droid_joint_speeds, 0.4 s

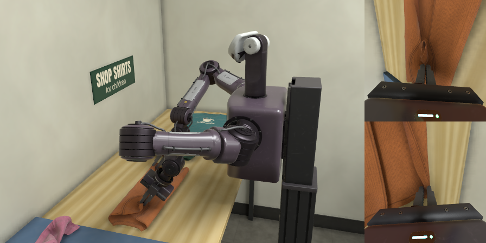R joints 110 38 -127 122 -54 -35 77, 505 -145 809, 59 0 -81, 81 1 59, 8. L joints 109 42 -124 136 -65 -41 89, 428 151 816, 59 0 -81, -81 0 -59, 3. Torso joints 614. Base. Camera -88 1159 1539, 31 -89 -35, -95 -32 -4

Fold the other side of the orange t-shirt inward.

[0.03, 0.02, 0.07, -0.08, -0.08, 0.31, -0.04, 0.84, 0.05, 0.06, 0.08, -0.06, -0.01, 0.33, -0.11, 0.82, 0.000, 0.000, 0.000, 0.000]
